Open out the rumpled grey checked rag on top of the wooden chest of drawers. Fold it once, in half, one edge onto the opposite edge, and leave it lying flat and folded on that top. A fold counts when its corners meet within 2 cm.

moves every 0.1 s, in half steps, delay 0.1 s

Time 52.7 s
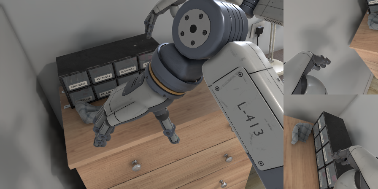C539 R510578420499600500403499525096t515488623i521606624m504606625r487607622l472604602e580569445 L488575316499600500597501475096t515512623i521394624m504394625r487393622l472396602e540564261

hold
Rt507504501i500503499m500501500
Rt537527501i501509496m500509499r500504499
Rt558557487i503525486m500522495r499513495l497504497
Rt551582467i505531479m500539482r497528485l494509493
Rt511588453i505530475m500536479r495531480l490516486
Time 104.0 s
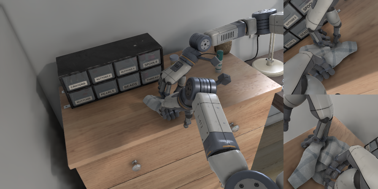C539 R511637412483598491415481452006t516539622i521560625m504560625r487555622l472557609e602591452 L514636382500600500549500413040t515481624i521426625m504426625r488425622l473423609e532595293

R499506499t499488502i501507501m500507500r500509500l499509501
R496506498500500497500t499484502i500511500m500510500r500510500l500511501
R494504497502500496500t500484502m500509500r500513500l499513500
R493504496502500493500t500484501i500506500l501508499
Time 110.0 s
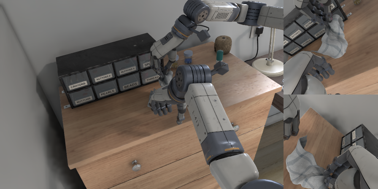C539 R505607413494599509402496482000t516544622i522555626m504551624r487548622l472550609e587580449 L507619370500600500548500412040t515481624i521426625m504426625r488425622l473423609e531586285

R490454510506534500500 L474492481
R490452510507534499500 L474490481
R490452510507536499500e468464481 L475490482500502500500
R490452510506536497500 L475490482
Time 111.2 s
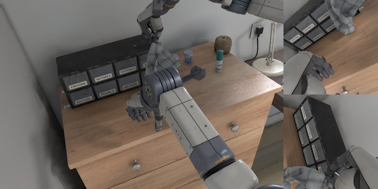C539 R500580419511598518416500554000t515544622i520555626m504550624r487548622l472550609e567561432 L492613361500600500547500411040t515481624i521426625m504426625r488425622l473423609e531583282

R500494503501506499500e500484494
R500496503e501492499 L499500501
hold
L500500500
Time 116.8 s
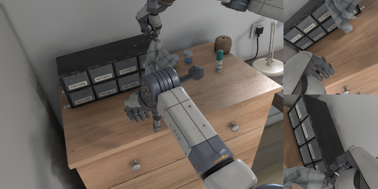C539 R500578419513597518418500557000t515544622i520555626m504550624r487548622l472550609e567558430 L491613361500600500547500412040t515481624i521426625m504426625r488425622l473423609e531583282

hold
R497500497499502501500
R492500494497504503500
R485498487497508506500
R479498481496512507500
R474498478495516510500
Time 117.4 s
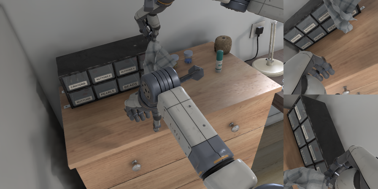C539 R498578418511598516420499560000t515544622i520555626m504550624r487548622l472550609e565558429 L491613361500600500547500412040t515481624i521426625m504426625r488425622l473423609e531583282

R470498474495520513500
R468498469495522513500
R468498469495522515500
R471498472495522515500
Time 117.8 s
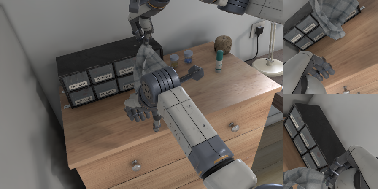C539 R491578412505599511429496570000t515544622i520555626m504550624r487548622l472550609e561557421 L491613361500600500547500412040t515481624i521426625m504426625r488425622l473423609e531583282

R474502472495522515500
R474512472498520516500
R477524472501520516500
R484536480500518514500
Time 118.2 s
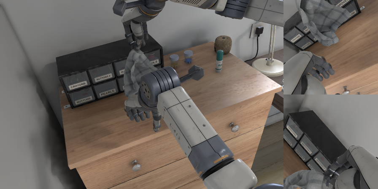C539 R485578405495600508442490581000t515544622i520555626m504550624r487548622l472550609e557558414 L491613361500600500547500412040t515481624i521426625m504426625r488425622l473423609e531583282

R490546487500514511500
R499550496498508507500
R508548500e502524520
R514540506499502501500e506518524
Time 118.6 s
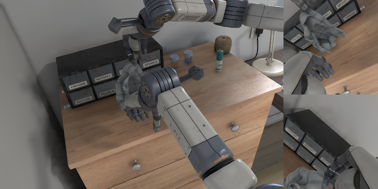C539 R482588402488599509452486587000t515544622i520555626m504550624r487548622l472550609e555564412 L491613361500600500547500411040t515481624i521426625m504426625r488425622l473423609e531583282

R513530507
R511520506
R507510504
R503504503
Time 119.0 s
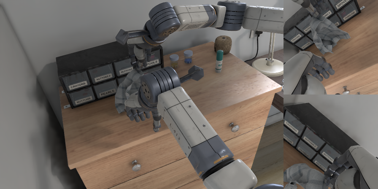C539 R485594403487599508453487587000t515544622i520555626m504550624r487548622l472550609e557567417 L491613361500600500547500412040t515481624i521426625m504426625r488425622l473423609e531583282

hold
hold
hold
hold
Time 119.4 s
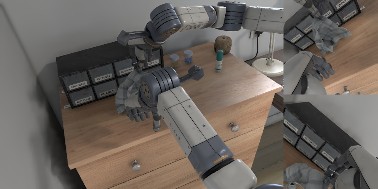C539 R485595404487599508453487587000t515544622i520555626m504550624r487548622l472550609e557568418 L491613361500600500547500412040t515481624i521426625m504426625r488425622l473423609e531583282

hold
hold
hold
hold
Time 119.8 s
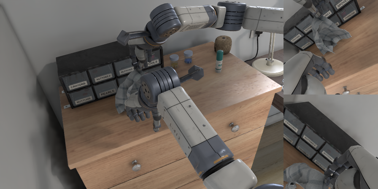C539 R485595404487599508453487587000t515544622i520555626m504550624r487548622l472550609e557568418 L491613361500600500547500411040t515481624i521426625m504426625r488425622l473423609e531583282

hold
hold
hold
hold
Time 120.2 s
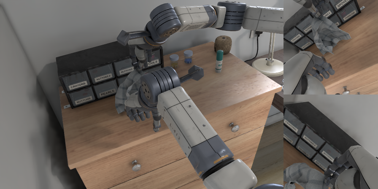C539 R485595404487599508453487587000t515544622i520555626m504550624r487548622l472550609e557568418 L491613361500600500547500411040t515481624i521426625m504426625r488425622l473423609e531583282

R506504503
R513510505
R525518509
R534524512501500499500
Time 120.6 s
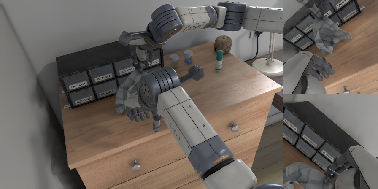C539 R486596404487599508453487587000t515544622i520555626m504550624r487548622l472550609e558568419 L491613361500600500547500411040t515481624i521426625m504426625r488425622l473423609e531583282

R541530514e523516539
R548536516e528502545
R550540516e528494542
R549542514e530492540 Le500492497
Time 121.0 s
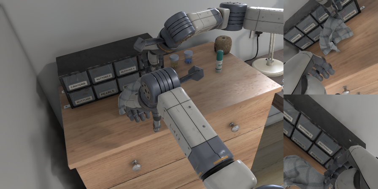C539 R495602407487599509452486587000t515544622i520555626m504550624r487548622l472550609e563571427 L491613361500600500547500412040t515481624i521426625m504426625r488425622l473423609e531583282

R549544511e530492538
R549544511e529488533 Le500498500
R552546511501498499500e530502532
R553546510e529516531
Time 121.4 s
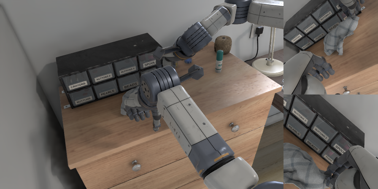C539 R506612410487599509452486587000t515544622i520555626m504550624r487548622l472550609e569569436 L491613361500600500547500412040t515481624i521426625m504426625r488425622l473423609e531581282

R551542507499496499500e527518529
R551546507497496497500e532518528
R552544506497494497500
R552540506496494498500
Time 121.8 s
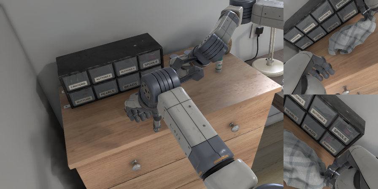C539 R517622412488599508450487586000t515544622i520555626m504550624r487548622l472550609e576573442 L491614360500600500547500411040t515481624i521426625m504426625r488425622l473423609e531583282

R554536504496494498500
R554532504496494496500
R554528502496494496500
R550524500496496496500
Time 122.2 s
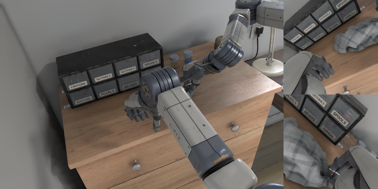C539 R528629412488599505446489584000t515544622i520555626m504550624r487548622l472550609e584577447 L491613361500600500547500411040t515481624i521426625m504426625r488425622l473423609e531582282

R544520500496496496500
R534514501497496497500
R524510499
R513506499499498499500
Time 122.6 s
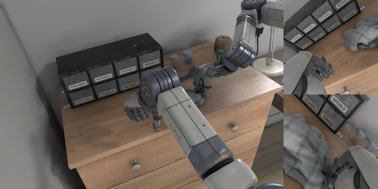C539 R539634412491600501443494582000t515544622i520555626m504550624r487548622l472550609e590579450 L491613361500600500547500411040t515481624i521426625m504426625r488425622l473423609e531582282

R506502500
hold
hold
hold
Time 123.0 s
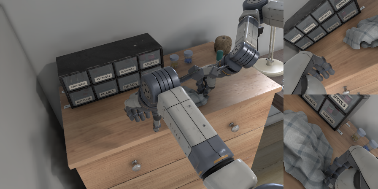C539 R541635412492600501442495581000t515544622i520555626m504550624r487548622l472550609e592579451 L491613361500600500547500412040t515481624i521426625m504426625r488425622l473423609e531582282

hold
hold
hold
hold
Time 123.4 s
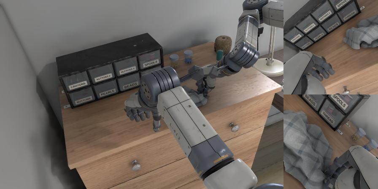C539 R541635412492600501442495581000t515544622i520555626m504550624r487548622l472550609e592579451 L491613361500600500547500412040t515481624i521426625m504426625r488425622l473423609e531582282

hold
hold
hold
L504500507504504502500t500505500i500495500m500495500r500495500l500495500
